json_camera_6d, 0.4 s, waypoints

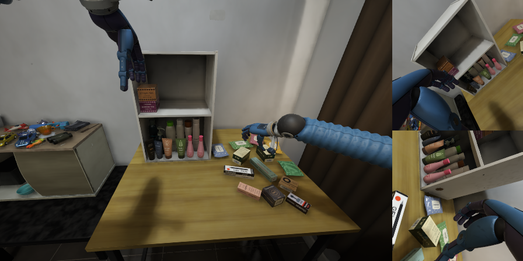R 293 65 726, 18 58 80, -68 -51 52, 82, tips 15 -7 141, 23 90 142, 6 91 142, -10 92 137. L -164 -129 380, -1 89 46, 7 46 -89, 116, tips 15 27 139, 23 -111 142, 6 -111 142, -10 -112 137. Camera 577, 1 -89 -46
{"right": {"position": [0.293, 0.065, 0.726], "rotation": [-0.712, 0.634, -0.300, -0.679, -0.514, 0.525], "gripper": 0.082, "thumb": [0.015, -0.007, 0.141], "index": [0.023, 0.090, 0.142], "middle": [0.006, 0.091, 0.142], "ring": [-0.010, 0.092, 0.137]}, "left": {"position": [-0.164, -0.129, 0.380], "rotation": [0.998, -0.023, 0.064, 0.067, 0.456, -0.887], "gripper": 0.116, "thumb": [0.015, 0.027, 0.139], "index": [0.023, -0.111, 0.142], "middle": [0.006, -0.111, 0.142], "ring": [-0.010, -0.112, 0.137]}}

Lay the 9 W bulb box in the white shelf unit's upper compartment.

{"right": {"position": [0.247, 0.116, 0.820], "rotation": [-0.524, 0.803, -0.284, -0.838, -0.426, 0.341], "gripper": 0.083, "thumb": [0.015, -0.007, 0.141], "index": [0.023, 0.090, 0.142], "middle": [0.006, 0.091, 0.142], "ring": [-0.010, 0.091, 0.137]}, "left": {"position": [-0.164, -0.129, 0.379], "rotation": [0.998, -0.024, 0.063, 0.067, 0.457, -0.887], "gripper": 0.116, "thumb": [0.015, 0.027, 0.139], "index": [0.023, -0.111, 0.142], "middle": [0.006, -0.111, 0.142], "ring": [-0.010, -0.112, 0.137]}}
